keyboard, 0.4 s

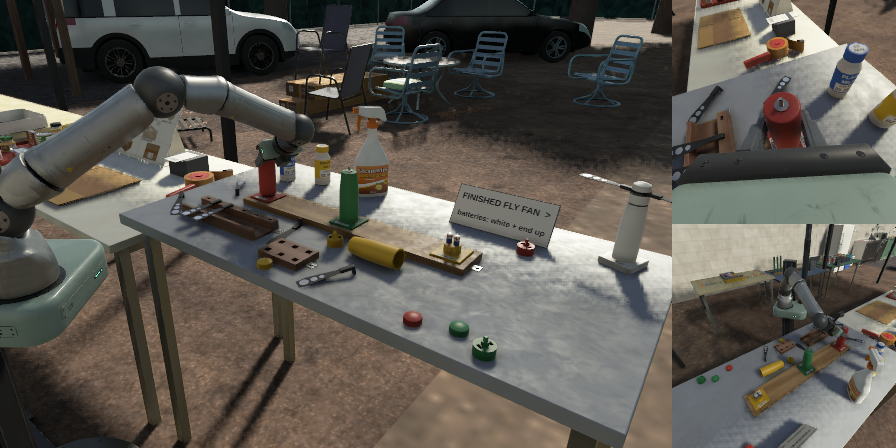R -199 437 1407, -47 57 67, 82 0 57, 43. Base. Camera 566, 0 41 91, 100 0 0

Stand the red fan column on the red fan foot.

> a1 f2 w1 k1 l1 x10
